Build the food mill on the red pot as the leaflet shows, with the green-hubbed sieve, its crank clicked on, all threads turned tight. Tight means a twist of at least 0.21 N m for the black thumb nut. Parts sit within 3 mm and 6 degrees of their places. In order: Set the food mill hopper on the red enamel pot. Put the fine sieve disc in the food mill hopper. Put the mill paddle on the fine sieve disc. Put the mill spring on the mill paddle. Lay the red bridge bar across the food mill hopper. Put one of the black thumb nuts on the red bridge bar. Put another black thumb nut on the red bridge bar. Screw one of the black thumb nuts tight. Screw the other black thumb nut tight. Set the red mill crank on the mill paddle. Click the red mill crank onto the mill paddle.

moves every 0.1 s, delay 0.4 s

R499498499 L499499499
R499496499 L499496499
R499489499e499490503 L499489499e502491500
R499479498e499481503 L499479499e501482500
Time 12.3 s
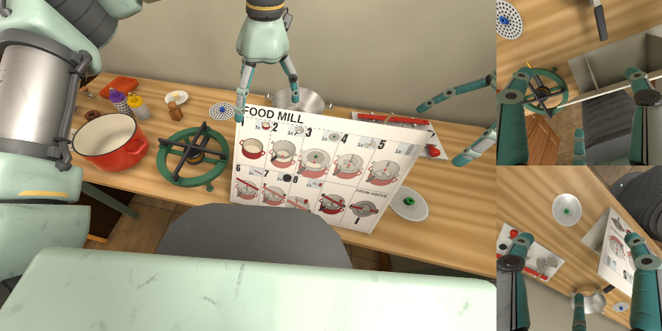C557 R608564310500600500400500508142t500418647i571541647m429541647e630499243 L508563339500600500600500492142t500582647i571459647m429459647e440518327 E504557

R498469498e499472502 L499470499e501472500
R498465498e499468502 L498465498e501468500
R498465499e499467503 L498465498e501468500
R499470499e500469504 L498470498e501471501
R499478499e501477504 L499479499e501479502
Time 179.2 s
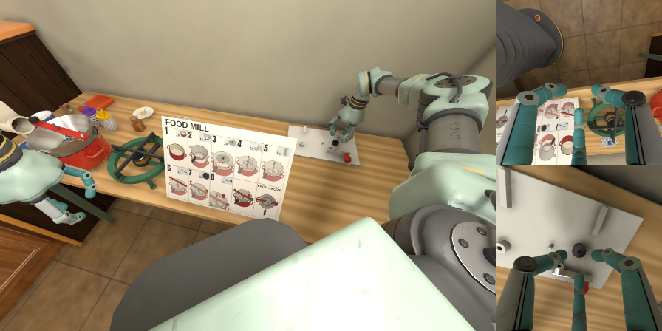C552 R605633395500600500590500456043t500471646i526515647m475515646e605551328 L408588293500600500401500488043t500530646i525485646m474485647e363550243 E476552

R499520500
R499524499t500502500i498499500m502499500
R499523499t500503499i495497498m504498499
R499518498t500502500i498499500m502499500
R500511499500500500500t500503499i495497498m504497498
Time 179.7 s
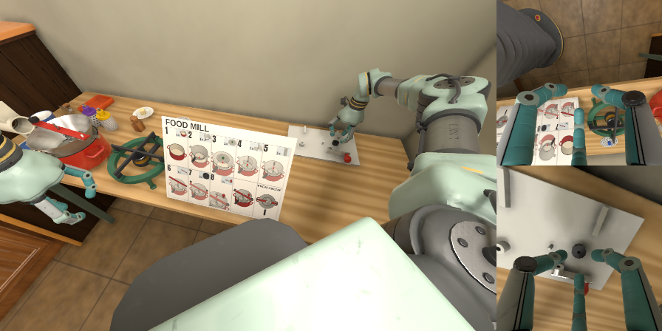C552 R605635396500600500590500456043t500471646i526515647m475515646e604553329 L408588293500600500401500488043t500530646i525485646m474485647e363550243 E476552

Rt500499501i501501501m499500501
R499500498t500499501
Rt500502501i498499501m501499501
Rt500505500m504498500
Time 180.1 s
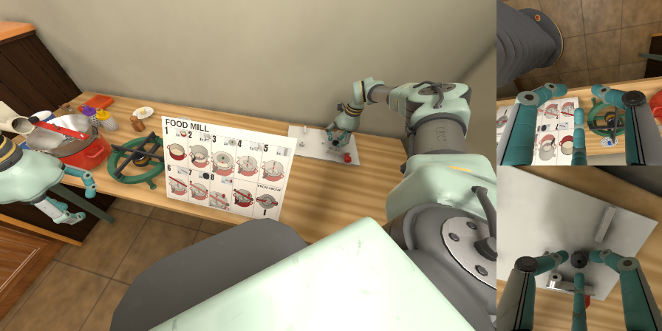C552 R605643396500600500590500456037t500473646i523513646m477514646e602557330 L408588293500600500401500488043t500530646i525485646m474485647e363550243 E476552

Rt500506500i496497500
Rt500506500i496497500m504498500
Rt500505500i496497500m504498500
Rt500506500i495498500m504498500
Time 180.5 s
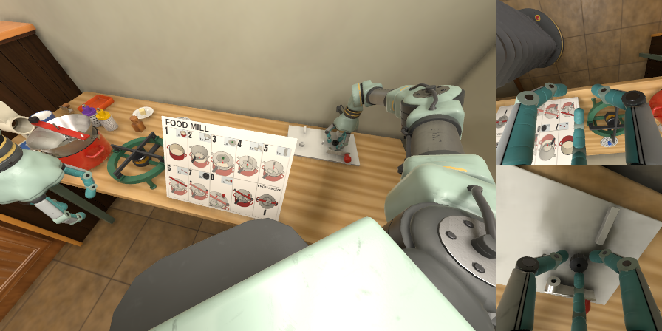C552 R605644396500600500590500456035t500474647i522513647m477513647e602557330 L408588293500600500401500488043t500530646i525485646m474485647e363550243 E476552

Rt500501500i499500500m502499500
Rt500504498i494497497m505497497
Rt500508496i489493494m511494494
Rt500511494i486491492m514492492
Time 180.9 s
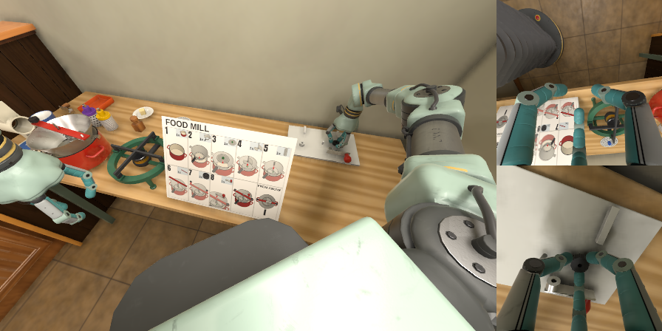C552 R605644396500600500590500456024t500481647i518510647m482511647e602557330 L408588293500600500401500488043t500530646i525485646m474485647e363550243 E476552

Rm513492493
Rt500510495i486493493
hold
hold
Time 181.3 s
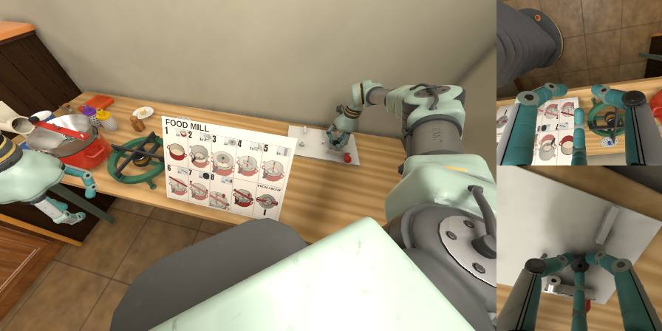C552 R605644396500600500590500456022t500482647i517509646m483510646e602557330 L408588293500600500401500488043t500530646i525485646m474485647e363550243 E476552

hold
R497487498 L504499507
R493475496 L510499516
R481462491 L519499530
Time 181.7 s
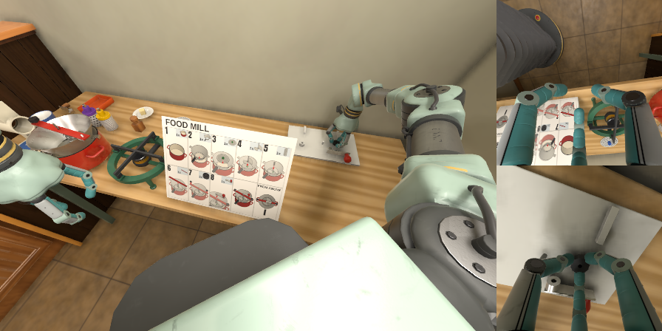C552 R605644396500600500590500456021t500483646i516509646m483510646e602557330 L408588293500600500401500488043t500530646i525485646m474485647e363550243 E476552

R468454485 L525499540
R457450480 L530499549
R451448477 L532499553
R448447476 L533499553
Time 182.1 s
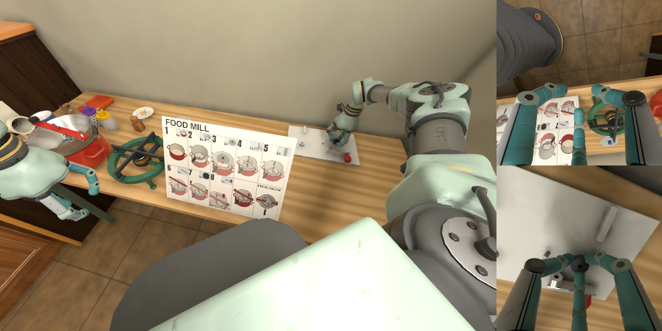C552 R603639395500600500590500456021t500483646i516509646m483510646e604554329 L410588297500600500401500488043t500530646i525485646m474485647e364549248 E476552

R448447476 L531499549
R448447476 L526499541
R448447476 L520499531
R448447476i486494493 L512499519
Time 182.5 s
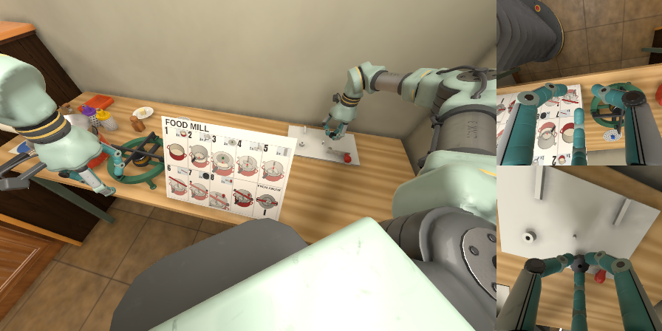C552 R589624389500600500590500456021t500483646i516509646m483510646e609545324 L420588313500600499401500488043t500530646i525485646m474485647e373548264 E476552

R447447476
R448448477
R450450477
R458457481
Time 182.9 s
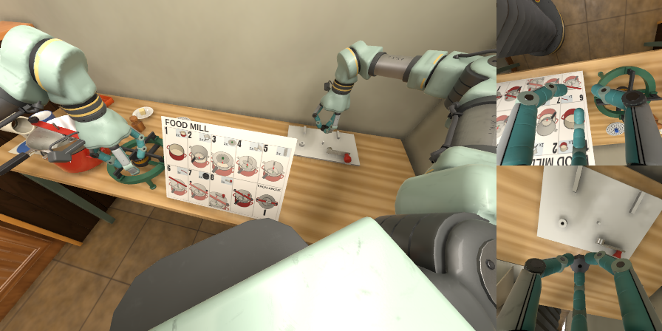C552 R573608383500600500590500456021t500483646i516509646m483510646e610538322 L427588324500600499401499488043t500530646i525485646m474485647e381547274 E476552

R468466485
R480479490
hold
R496495496
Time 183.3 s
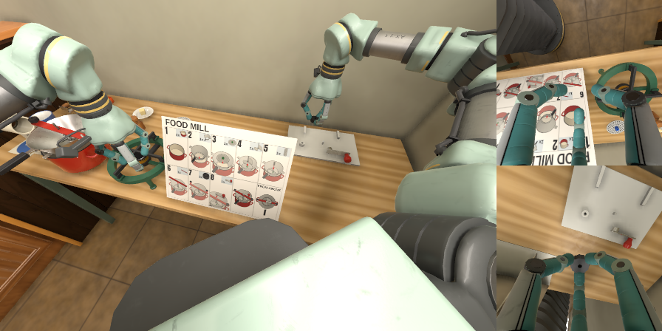C552 R558593377501600500590500456021t500483646i516509646m483510646e606531324 L427588325500600500401500488043t500530646i525485646m474485647e382547275 E476552

hold
hold
hold
hold
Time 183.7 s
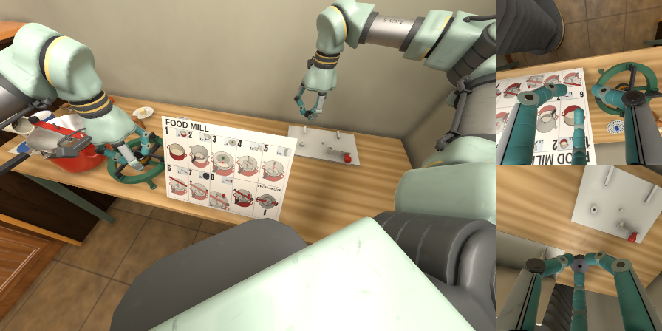C552 R553588375500600500590500456021t500483646i516509646m483510646e604529325 L428588325500600500401500488043t500530646i525485646m474485647e382547275 E476552

hold
L499499498
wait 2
B502502500
B506509501
B513518502
B521529503
B528537504
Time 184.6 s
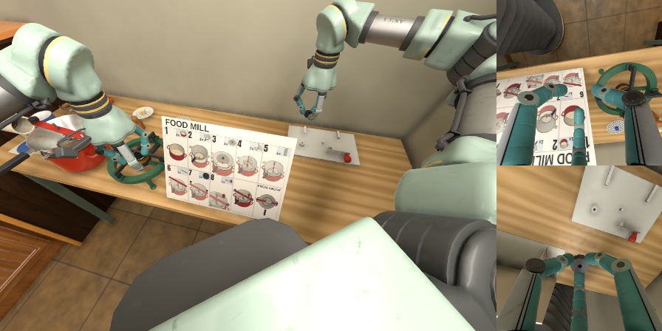C552 R553588374500600500590500456021t500483646i516509646m483510646e604529325 L427588325500600500401500488043t500530646i525485646m474485647e381547275 E476552

Rt500509496i485495493m513491493 B534545504
B537551505
B540555505
B541556506
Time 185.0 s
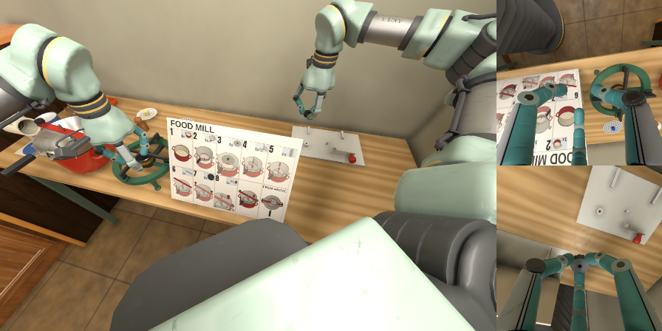C552 R551588375500600500590500456021t500483646i516509646m483510646e597529327 L426588325499600500401499488043t500530646i525485646m474485647e376548275 E476552

B541555506
Ri487493493m514493493 B539553506
B536549505
B532544504
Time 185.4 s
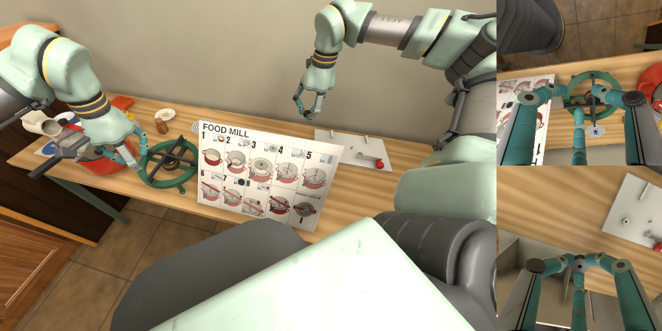C552 R553588374500600500590499456021t500482646i515510646m482509646e600529326 L427589325500600500401500488043t500530646i525485646m474485647e378547275 E476552

B527536503
B521527503
B513517502
B506508501
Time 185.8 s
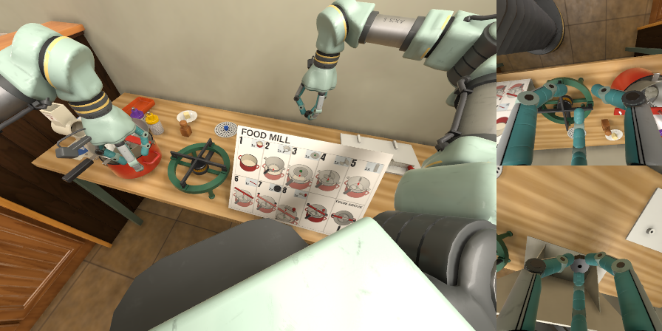C552 R553588374501600500590499456021t500482646i516509646m483510646e603529325 L428589325500600500401500488043t500530646i525485646m474485647e380547275 E476552

B505505500
B511509501
B521517502
B530525503
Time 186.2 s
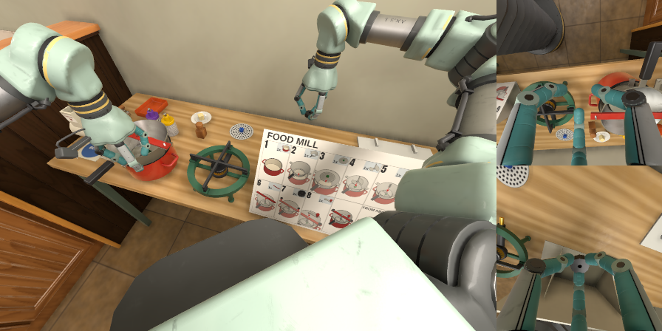C552 R554588374501600500590499456021t500482646i516509646m483510646e607529324 L428589325500600500401500488043t500530646i525485646m474485647e384547274 E476552

B538532504
B544537505
B549540505
B551542505
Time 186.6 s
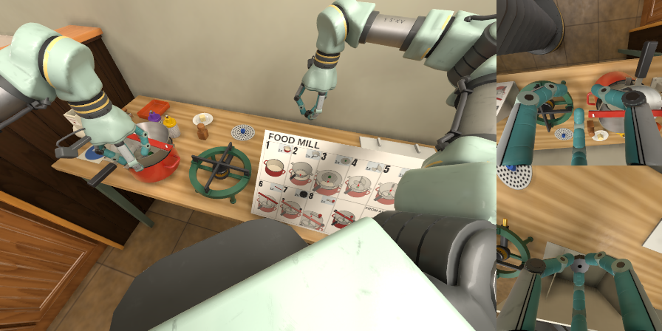C552 R552588375499600500590501456021t500483646i516509646m483510646e597529329 L426587326499600500401499488043t500530646i525485646m474485647e376547277 E476552

B552543505
B552543505
B550541505
B546539505
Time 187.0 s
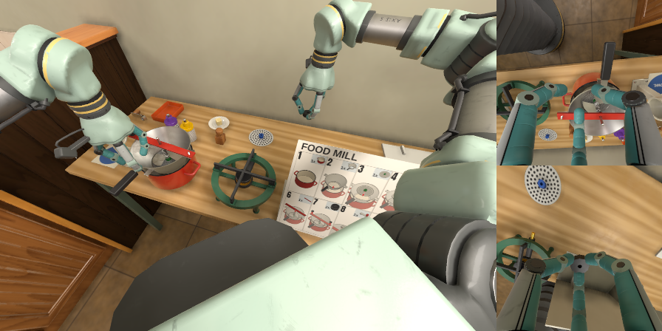C552 R553588375501600500590499456021t500482646i516509646m483510646e601529327 L427589325500600500401500488043t500530646i525485646m474485647e379547276 E476552

B541535505
B535529504
B527522502
Ri487493493m514494493 B519515501
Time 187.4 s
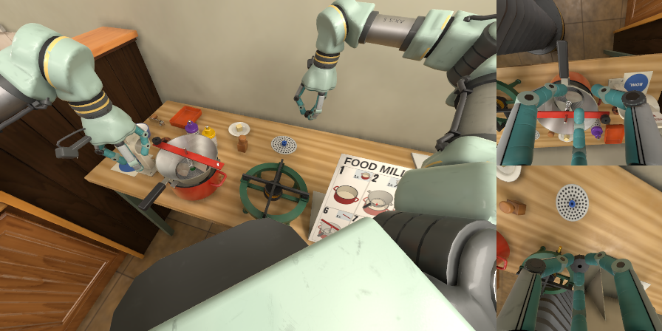C552 R553588374500600500590499456021t500482646i516509646m483510646e602529326 L428589325500600500401500488043t500530646i525485646m474485647e379547275 E476552

B510507501
hold
hold
hold
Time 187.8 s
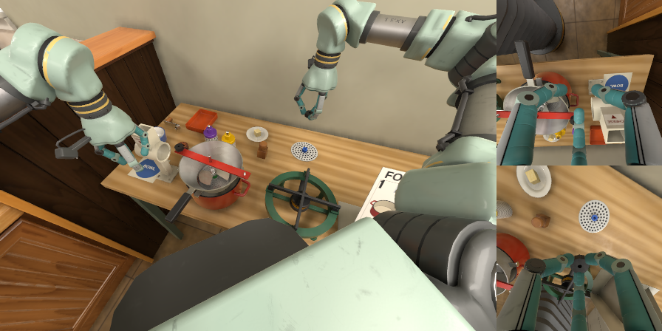C552 R554588374501600500590499456021t500482646i516509646m483510646e606529324 L428589324500600500401500488043t500530646i525485646m474485647e383547274 E476552

hold
hold
hold
hold
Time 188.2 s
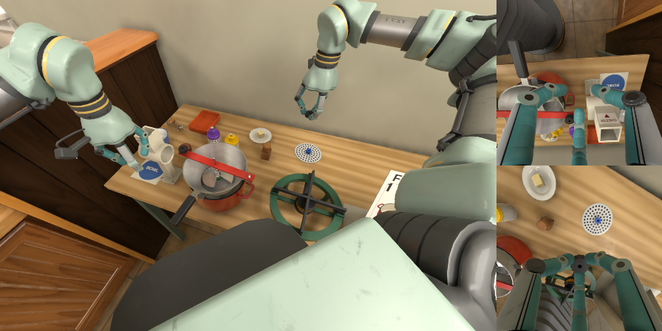C552 R553588374500600500590500456021t500483646i516509646m483510646e604529325 L428588325500600500401500488043t500530646i525485646m474485647e381547275 E476552

hold
hold
R495499493500492500500 L506501506500494500500
R488500488500483500500 L510504515500488500500
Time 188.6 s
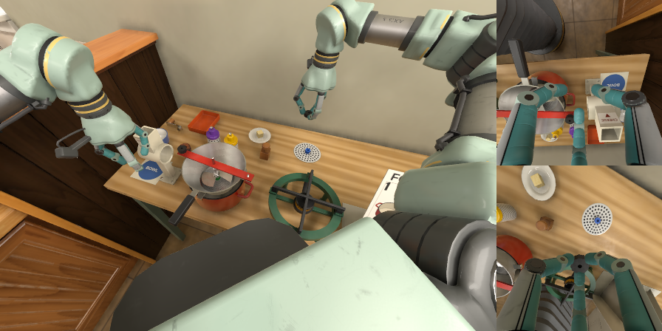C552 R553588375500600500590499456021t500483646i516509646m483510646e604529325 L427589325500600500401500488043t500530646i525485646m474485647e382547275 E476552

R479502480500469500500m514492493 L515506524500481500500
R473503474500458500500 L519507528500477500500
R468504468500448500500e494497504 L521508530501475500500e528504526
R464504463500442501500e488494507 L523508530501475500500e529503525
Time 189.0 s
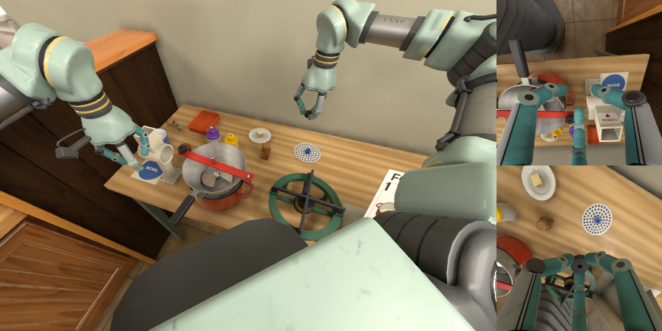C552 R552588374500600500591500459021t500483646i516509646m483510646e604529326 L428589326500600500401500486043t500530646i525485646m474485647e383548277 E476552

R462505460500438501500 L522508530501475500500
R461505460500437501500 L522507530501475500500
R461505460500436500500 L522508531501474500500e533503524
R461506461499437500500 L522508531501475500500e534502523
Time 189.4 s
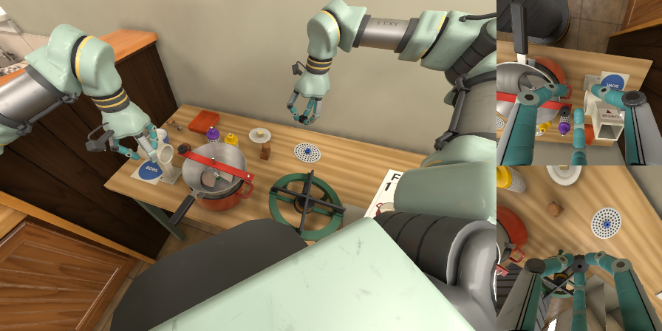C552 R545590367500600500600500501021t500483646i516509646m483510646e602528326 L434591335500600499407499463043t500530646i525485646m474485647e391549283 E476552

R460506461499437500500 L520507528501477500500
R461506460499437500500 L517506524501480500500
R461505460500436500500 L512503516501486500500
R461504460500436501500
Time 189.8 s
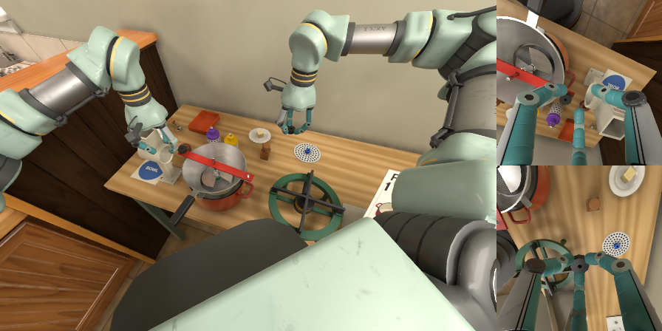C552 R532592355500600500577500563021t500483646i516509646m483510646e597525329 L441594345500600500420500440043t500530646i525485646m474485647e401550291 E476552

R460505460500436501500
R461505460499437500500
R463505462499440500500 L500499498500500500500
R466505466500445500500
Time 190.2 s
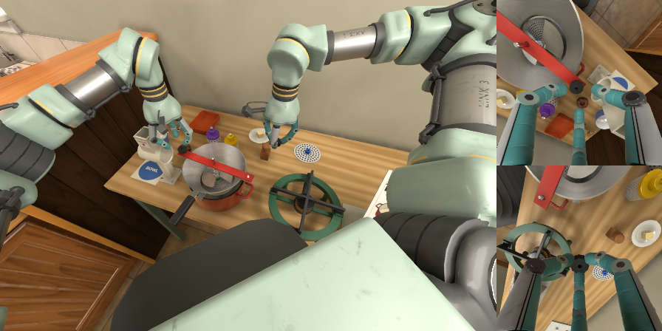C552 R520594344500600500521500598021t500483646i516509646m483510646e587523334 L446596352500600500434500425043t500530646i525485646m474485647e408551294 E476552

R473504472500455501500
R479503478500466501500e472495505
R487501486500479501500
Ri486495493m514492493
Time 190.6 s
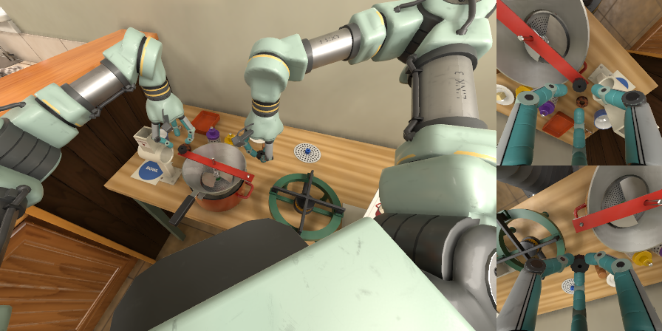C552 R509596332500600500456500590021t500483646i516509646m483510646e575521338 L447596353500600500435500424043t500530646i525485646m474485647e408551295 E476552

hold
hold
hold
hold
